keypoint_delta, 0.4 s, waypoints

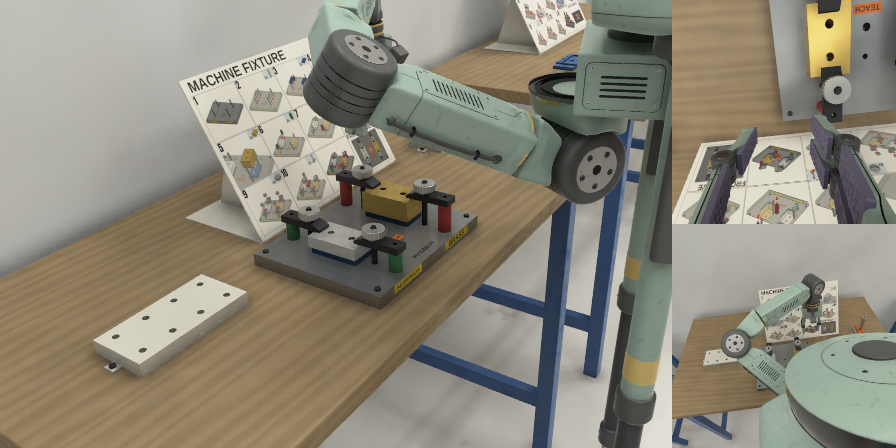R 33 423 1230, 0 100 -1, -69 0 -73, 54. Base. Camera 581, -3 45 89, 100 6 0

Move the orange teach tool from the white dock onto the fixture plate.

R570482630496500505503501499 B500500500
